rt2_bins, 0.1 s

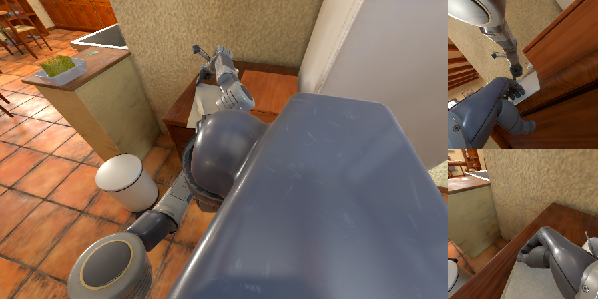R 408 -844 29, 50 18 -85, 34 -94 0, 0, tips 16 42 126, 17 52 126, 6 45 63, -10 43 56, -22 42 51. L 235 -556 -13, 16 -63 -76, -19 74 -65, 64, tips 15 -7 124, 21 -86 125, 4 -86 125, -12 -87 121, -27 -89 109. Camera 52 -78 473, 17 -62 -76, -96 -27 0

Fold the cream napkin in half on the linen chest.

0 128 127 128 125 128 128 246 128 118 130 127 139 130 128 128 131 128 127 131 128 127 130 128 128 128 128 128 128 125 128 128 128 128 128 128 128 128 128 128 128 128 128 128 128
